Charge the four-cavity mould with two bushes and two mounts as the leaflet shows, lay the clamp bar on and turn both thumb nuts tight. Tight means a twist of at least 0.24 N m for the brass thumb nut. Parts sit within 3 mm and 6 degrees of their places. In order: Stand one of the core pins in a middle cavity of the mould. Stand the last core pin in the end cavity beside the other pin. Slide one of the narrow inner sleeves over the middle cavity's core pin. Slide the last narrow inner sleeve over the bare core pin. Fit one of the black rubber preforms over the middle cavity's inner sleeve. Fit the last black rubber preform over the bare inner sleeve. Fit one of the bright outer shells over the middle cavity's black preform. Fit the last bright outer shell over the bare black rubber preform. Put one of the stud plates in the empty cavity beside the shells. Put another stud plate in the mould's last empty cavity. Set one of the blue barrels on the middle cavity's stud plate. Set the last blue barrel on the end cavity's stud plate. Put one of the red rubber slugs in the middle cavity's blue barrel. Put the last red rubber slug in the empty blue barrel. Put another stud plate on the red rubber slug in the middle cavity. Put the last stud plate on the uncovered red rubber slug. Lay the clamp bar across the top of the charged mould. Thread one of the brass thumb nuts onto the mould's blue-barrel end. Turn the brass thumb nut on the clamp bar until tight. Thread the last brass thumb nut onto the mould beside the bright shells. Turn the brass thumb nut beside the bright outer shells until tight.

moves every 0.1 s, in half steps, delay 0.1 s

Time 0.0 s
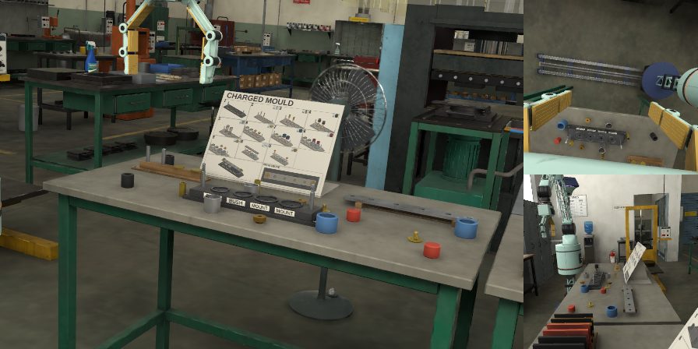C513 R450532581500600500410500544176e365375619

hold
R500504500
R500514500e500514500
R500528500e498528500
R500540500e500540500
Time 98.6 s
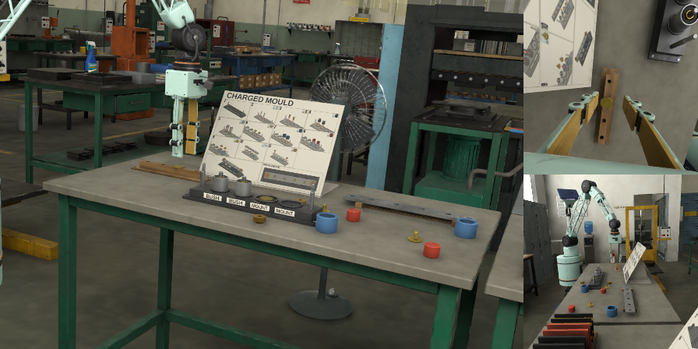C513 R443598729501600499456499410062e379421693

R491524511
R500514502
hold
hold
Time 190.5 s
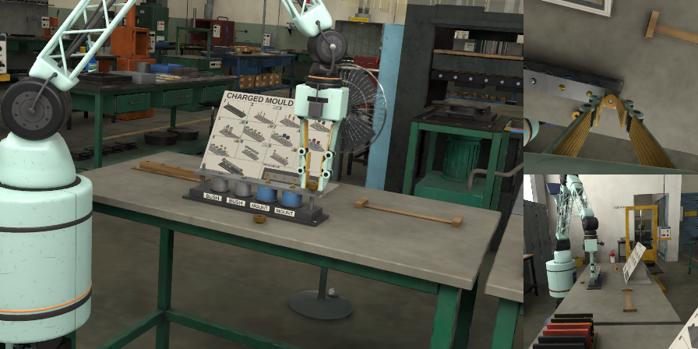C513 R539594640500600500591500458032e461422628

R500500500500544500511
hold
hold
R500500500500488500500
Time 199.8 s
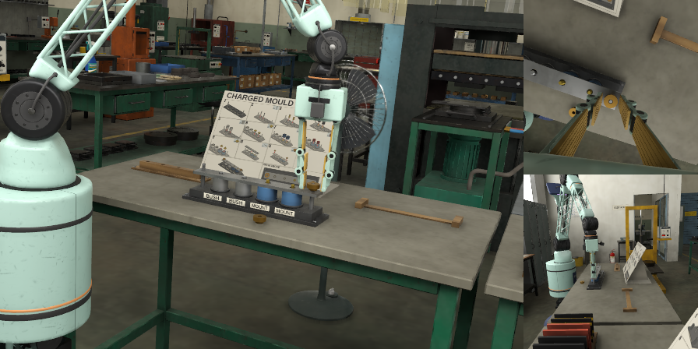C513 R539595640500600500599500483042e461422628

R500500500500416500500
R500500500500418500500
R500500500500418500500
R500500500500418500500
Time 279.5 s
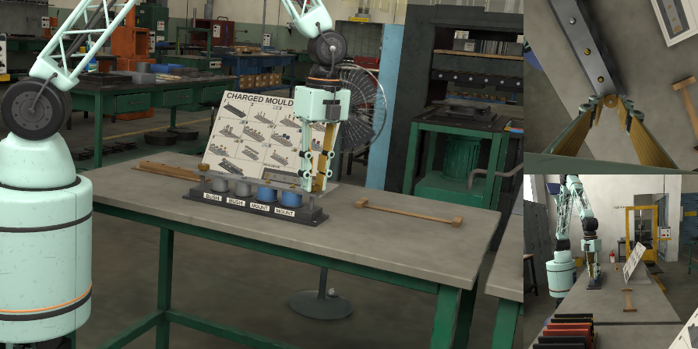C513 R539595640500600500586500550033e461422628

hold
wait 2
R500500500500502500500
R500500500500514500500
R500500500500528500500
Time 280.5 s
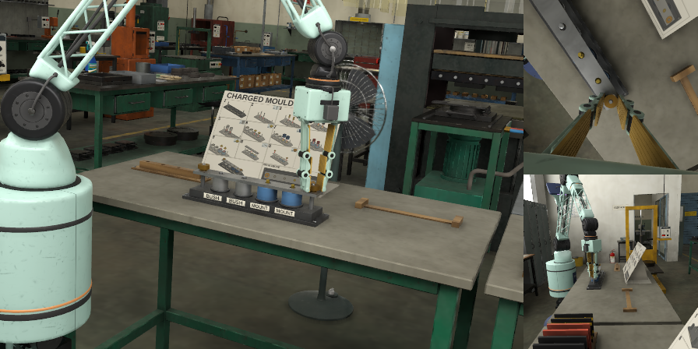C513 R539596640500600500593500537033e462422628

R500498500500536500500
R500498500500536500500
R500498500500538500500
R500498500500538500500
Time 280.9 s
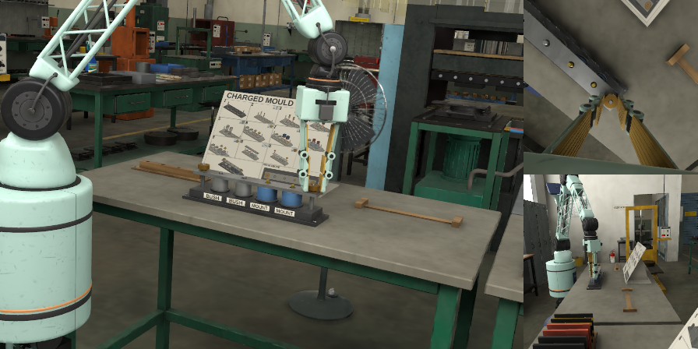C513 R539596640500600500599500512032e462422628

R500498500500540500500
R500498500500540500500
R500498500500538500500
R500498500500536500500
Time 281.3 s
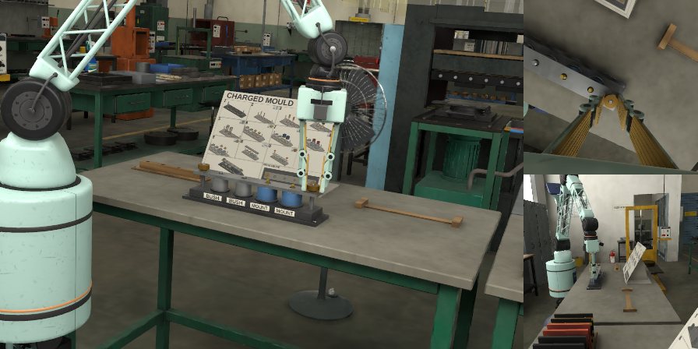C513 R539596640500600500599500485033e462422628

R500498500500524500500
hold
hold
hold
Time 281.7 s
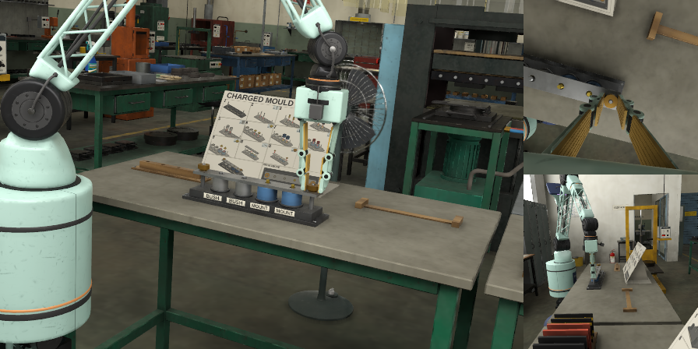C513 R539596640500600500595500468032e462422628

hold
R500496500
hold
R500494500
hold
hold
R500500500
hold
hold
hold
R500500500500500500518
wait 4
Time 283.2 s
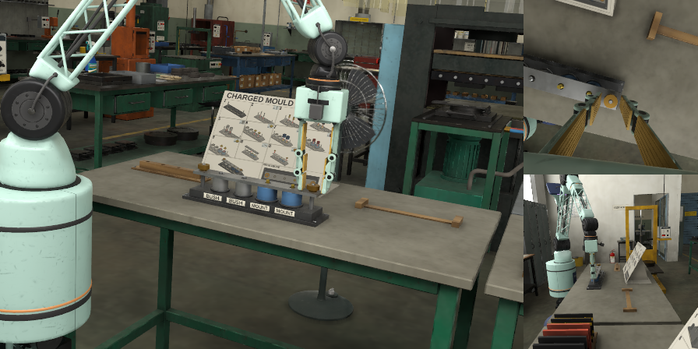C513 R539596640500600500595500468050e462422628

hold
R500490500500500500503
R500466500
R500438500500500500506
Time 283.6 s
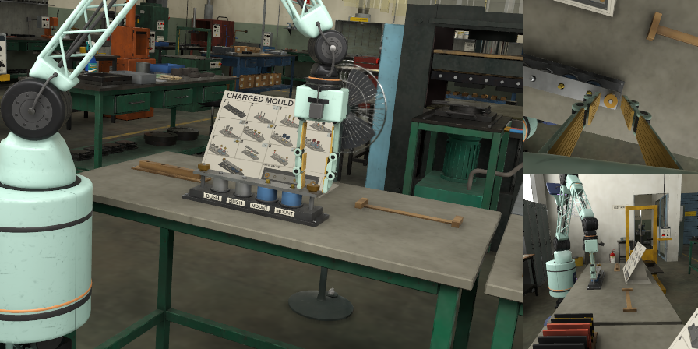C513 R539594640500600500595500468053e461422628

R500416500
R502402500500500502505
R500398500500500502500
R500404500500500502504
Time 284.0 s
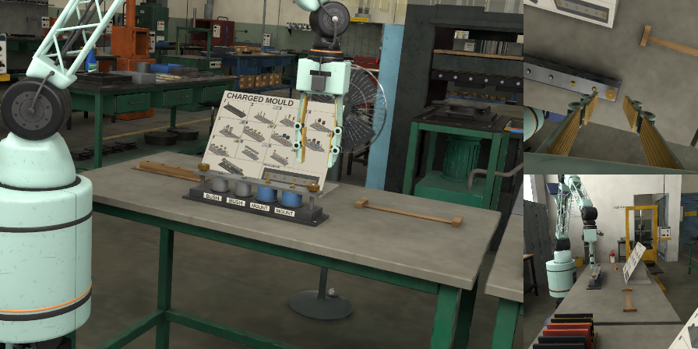C513 R539576640500600500595500468065e451416626

R500418500
R502438500
R500460500
R500476500
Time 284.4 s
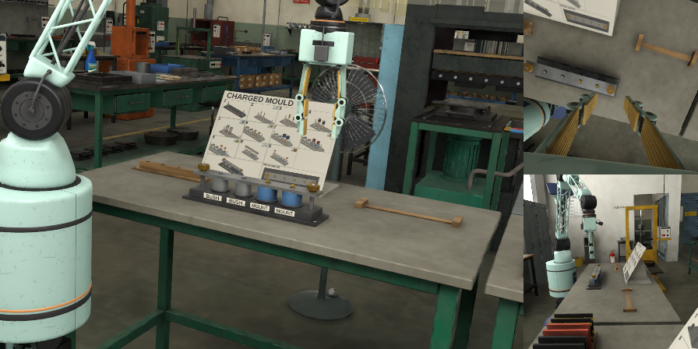C513 R539560640500600500595500468069e441410625

hold
hold
hold
hold
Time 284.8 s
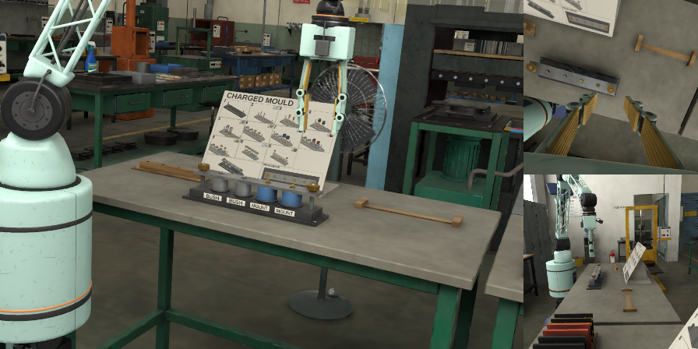C513 R539558640500600500595500468069e440410624

hold
hold
hold
R502502500
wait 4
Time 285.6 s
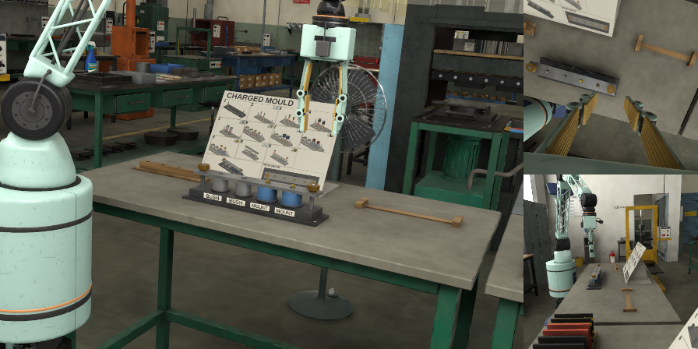C513 R539558640499600500595501468069e441410625

hold
hold
hold
hold
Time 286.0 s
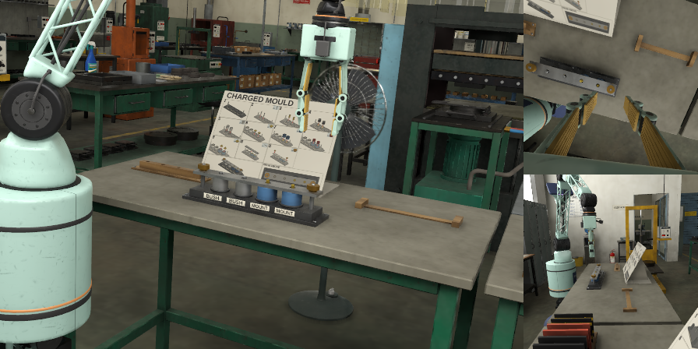C513 R539558640500600500595501468069e441410625

hold
hold
hold
hold
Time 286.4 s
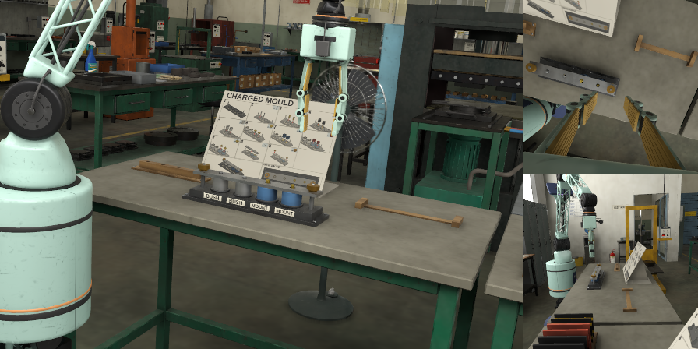C513 R539558640500600500595501468069e441410625

done
